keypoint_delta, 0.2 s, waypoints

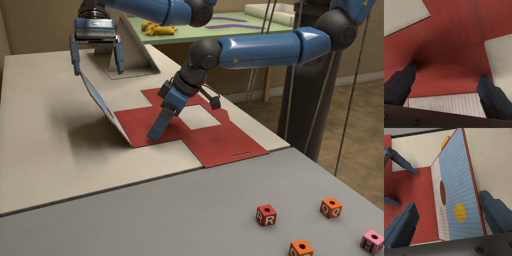R -223 263 821, 17 81 -56, -91 -8 -41, 94. L -74 398 785, -49 87 9, -18 0 -98, 94. Base. Camera 418, 1 46 89, 100 -2 0

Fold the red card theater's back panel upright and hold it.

R511493511479486479551501511 L499507500501500495501500504 B500500500
